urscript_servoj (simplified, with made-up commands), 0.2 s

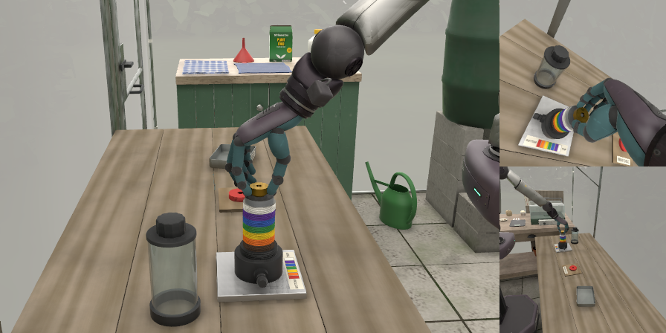R joints -39 21 -13 109 -32 19 52, 519 207 165, -1 0 -100, 100 6 -1, 22, tips 16 27 124, 21 64 125, 4 65 125, -12 59 121, -28 61 109. Torso joints 737. Base. Camera 424 1017 499, 13 -93 -35, -99 -13 0
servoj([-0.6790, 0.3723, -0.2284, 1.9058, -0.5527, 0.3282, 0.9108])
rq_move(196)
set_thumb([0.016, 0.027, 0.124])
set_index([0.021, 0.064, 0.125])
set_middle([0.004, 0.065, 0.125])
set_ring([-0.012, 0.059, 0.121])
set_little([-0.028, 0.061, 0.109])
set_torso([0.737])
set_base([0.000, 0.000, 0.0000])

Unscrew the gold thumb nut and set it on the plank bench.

servoj([-0.2930, 0.3568, 0.1292, 1.9227, -0.3521, 0.2396, 0.3789])
rq_move(236)
set_thumb([0.013, 0.037, 0.122])
set_index([0.021, 0.058, 0.124])
set_middle([0.004, 0.061, 0.124])
set_ring([-0.012, 0.059, 0.122])
set_base([0.000, 0.000, 0.0002])
